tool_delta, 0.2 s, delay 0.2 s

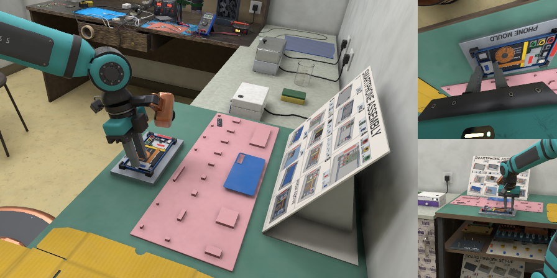R -130 479 618, 26 96 -8, 30 0 96, 26. Camera 523, 5 55 83, 100 -9 0

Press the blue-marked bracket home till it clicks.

R491501509500531500475
